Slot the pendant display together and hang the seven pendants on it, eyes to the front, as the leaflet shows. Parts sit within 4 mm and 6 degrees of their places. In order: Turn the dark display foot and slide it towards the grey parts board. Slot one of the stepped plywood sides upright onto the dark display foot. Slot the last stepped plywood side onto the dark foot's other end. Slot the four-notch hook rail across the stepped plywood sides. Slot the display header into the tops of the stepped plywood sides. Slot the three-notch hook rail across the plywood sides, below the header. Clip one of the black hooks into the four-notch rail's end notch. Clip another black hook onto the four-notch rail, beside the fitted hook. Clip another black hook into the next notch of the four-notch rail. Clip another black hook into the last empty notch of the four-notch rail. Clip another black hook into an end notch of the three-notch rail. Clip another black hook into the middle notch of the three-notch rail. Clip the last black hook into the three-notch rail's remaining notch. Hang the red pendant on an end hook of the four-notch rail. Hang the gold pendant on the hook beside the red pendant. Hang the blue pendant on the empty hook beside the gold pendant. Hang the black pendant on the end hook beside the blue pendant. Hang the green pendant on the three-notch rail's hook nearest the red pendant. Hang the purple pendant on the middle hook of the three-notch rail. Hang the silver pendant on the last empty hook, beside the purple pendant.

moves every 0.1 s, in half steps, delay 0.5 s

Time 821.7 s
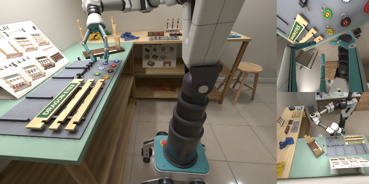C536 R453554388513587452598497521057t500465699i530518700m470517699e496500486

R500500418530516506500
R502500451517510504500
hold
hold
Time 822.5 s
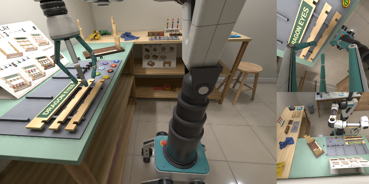C536 R449556349509600499599491492057t500465699i530518700m470517699e456488437

hold
hold
hold
hold
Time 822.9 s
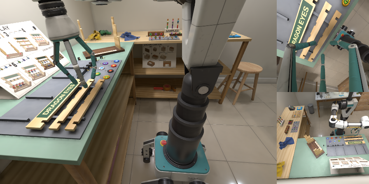C536 R449556349509600499599491492057t500465699i530518700m470517699e456488437

R501500498
hold
hold
R501500498
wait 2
R502516497
R503536495
R505562493503500499500
R506576495
R506574495
R506562495
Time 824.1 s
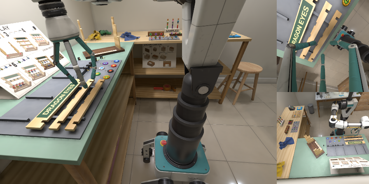C536 R449556349509600499599491492057t500465699i530518700m470517699e456488437

R507548497
R505538496
R504526498
hold
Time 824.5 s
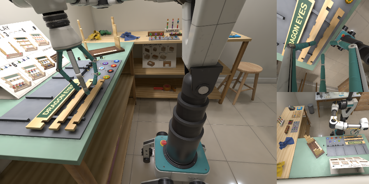C536 R449565348509600500599491492057t500465699i530518700m470517699e456493436

hold
Rt500503500i498498500m502499500
Rt500505500i496497500m504498500
Rt500505500i496497500
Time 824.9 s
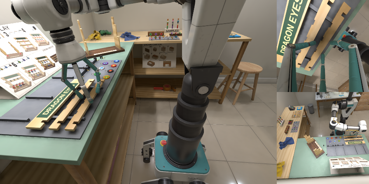C536 R450574348509600500599491492057t500465699i530518700m470517699e456497436

Rt500505500i495497500m504498500
Rt500505500i495497500m504498500
Rt500505500i495497500m504498500
Rt500505500i495497500m503498500
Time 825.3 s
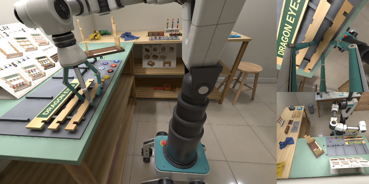C536 R450575348509600500599491492054t500467699i529517700m471517699e456498436

Rt500499500i500499500m503498501
Rt500499500i501500500m503497501
Rm504497500
Rm505496500
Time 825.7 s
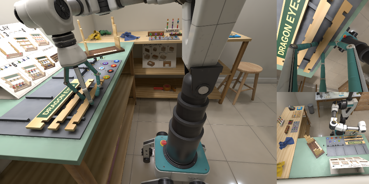C536 R450575348509600500599491492041t500474700i523513700m476514699e456498436

Rm506496499
Rm506496499
Rt500505498i495497498m504497498
Rt500510497i489494497m507494497
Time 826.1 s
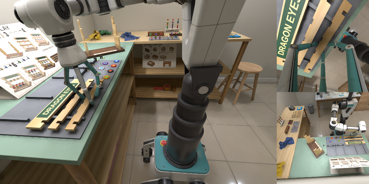C536 R450575348509600500599491492039t500473700i522513700m479513700e456498436

Rt500511497i489494497m507493497
R502496497i495494498m506492497
R502486497t500509498i500495499m505491497
R501472498i501494499
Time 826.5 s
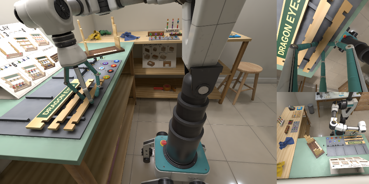C536 R450575348509600500599491492036t500473700i522513700m484511700e456498436

R501458498m503491498
R501448498500502500500i495495498m506494498
R502450497
R502458497
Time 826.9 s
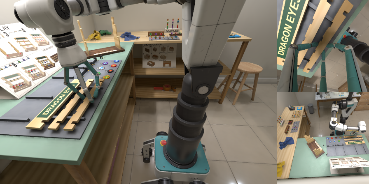C536 R450575348509600500599491492028t500474699i515511698m486511699e456497436

hold
Rm503492498
hold
R501496498
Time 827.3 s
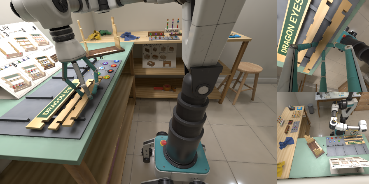C536 R450569348509600500599491491028t500474699i515511698m488511698e456494436

hold
Ri498495499
R501494498
R501482498
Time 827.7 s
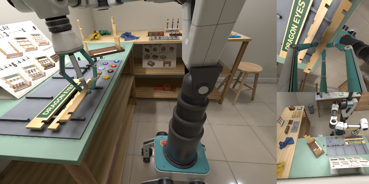C536 R450565348509600500599491491027t500474699i514511697m488511698e456493436

R501466498
R504456498
R504456498m502491498
R504468498
R501480498
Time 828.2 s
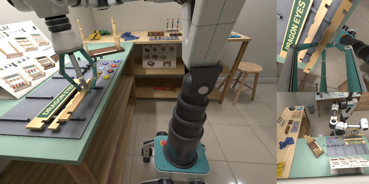C536 R450564348509600500599491491027t500474699i514511697m488510698e456492436

hold
Ri499494499
hold
hold
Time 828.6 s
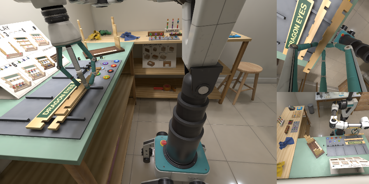C536 R450558348509600500599491491027t500474699i514511697m488510698e456489436

Ri496496499m505494498 B501504500
B504513500
B509528500
B513542499
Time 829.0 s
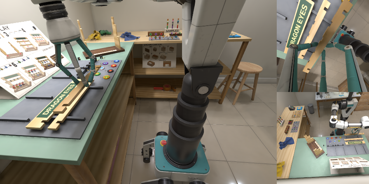C536 R450557348509600500599491491027t500474699i514510697m488510698e456489436

B517552499
B518557500
B519558500
Ri498495499m504492498 B517553499
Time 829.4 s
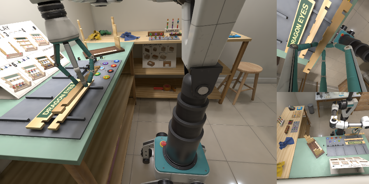C536 R448557345509600499599491491026t500474699i513511698m489511698e453489430

R503498507 B515545499
B512534500
B508521500
hold
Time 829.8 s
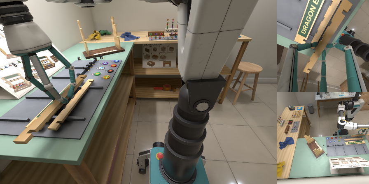C536 R438557319509600500599491491026t500474699i513511698m489511698e444488406

hold
hold
hold
hold
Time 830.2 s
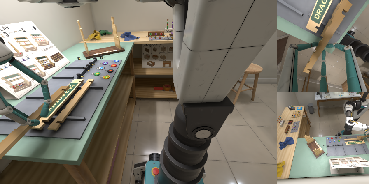C536 R431557304509600500599491490026t500474699i513511698m489510698e438489394

Ri498494499m503492498
hold
hold
hold
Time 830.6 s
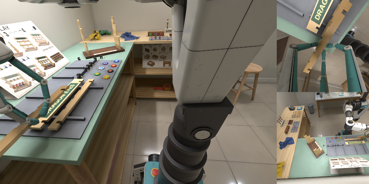C536 R432557307509600499599491490026t500474699i513510698m489510698e438489395

hold
R501494520495498504500
R497490547490494508500
R494484590479488513500
